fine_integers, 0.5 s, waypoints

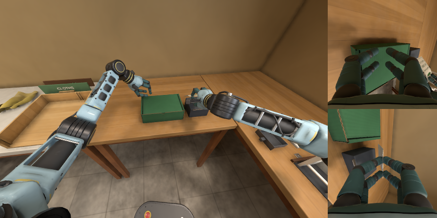R 589 -125 178, 85 18 -49, 48 10 87, 0, tips 19 -4 130, 19 7 131, -19 7 130, -19 -5 130. L 672 149 129, 32 -52 -79, 17 -79 59, 14, tips 18 15 131, 19 -15 131, -19 -15 131, -19 15 131. Base. Head 4 45. Camera 135 6 527, 70 6 -71, 8 -100 0
58856,-12476,17787,14300,17700,10302,0,1860,-424,13016,1857,719,13060,-1857,691,13037,-1857,-464,12978,67215,14851,12882,24951,3460,3458,1415,1850,1502,13081,1857,-1534,13075,-1857,-1499,13142,-1857,1492,13134,0,0,0,779,7841

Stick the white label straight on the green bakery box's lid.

60664,5618,17443,14328,17659,10240,4,1859,457,12604,1857,-877,12261,-1857,-776,12324,-1857,681,12394,67206,14927,12887,24938,3460,3441,1411,1850,1536,13084,1857,-1586,13154,-1857,-1488,13145,-1857,1446,13116,11,-5,1,770,7843
